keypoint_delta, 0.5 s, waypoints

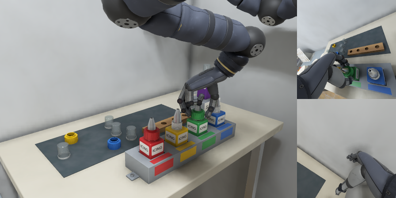R 35 60 957, 0 100 0, -70 0 72, 96, tips 15 -12 123, 21 106 124, 4 106 125, -13 107 122, -28 104 102. L 139 273 649, 0 100 -1, 95 0 -31, 35, tips 15 -22 124, 24 -72 125, 7 -72 125, -10 -40 66, -22 -39 59. Camera 374, 0 34 94, 100 0 0

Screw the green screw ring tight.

R500500500 L500500500477500498521500503t501487497i499507499m499508498r500499498l501499498
